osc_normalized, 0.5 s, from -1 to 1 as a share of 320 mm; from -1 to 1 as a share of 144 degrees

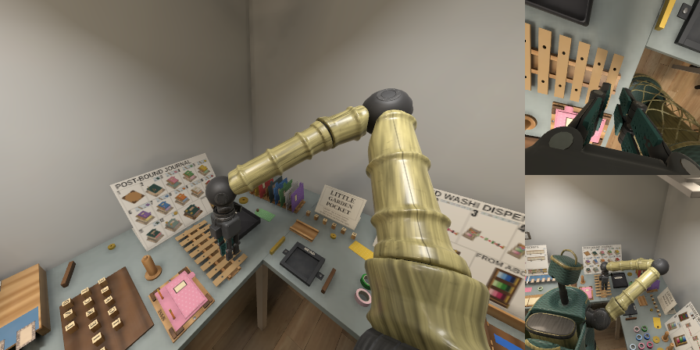R 521 -135 119, -7 2 -100, -94 -35 6, 18. Base. Head -29 30. Camera 129 -44 633, 76 -42 -50, -49 -87 0

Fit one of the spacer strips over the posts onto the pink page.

[0.001, 0.002, -0.059, -0.003, -0.013, 0.004, 0.68, 0.000, 0.000, 0.000, 0.000, 0.000]
